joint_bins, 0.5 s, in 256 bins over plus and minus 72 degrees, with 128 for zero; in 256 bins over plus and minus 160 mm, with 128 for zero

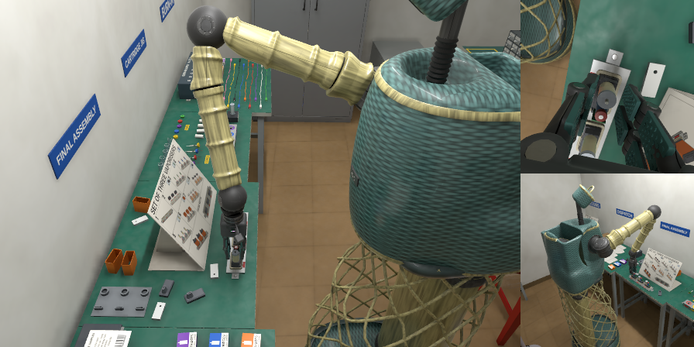R joints 113 14 21 125 -112 -26 28, 514 -131 80, 0 0 -100, 99 -12 0, 33. Torso joints 813. Base. Camera 536 809 1104, -9 -79 -60, -99 11 0

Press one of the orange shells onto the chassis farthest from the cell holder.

148 134 122 129 169 132 106 113 127 128 128 128
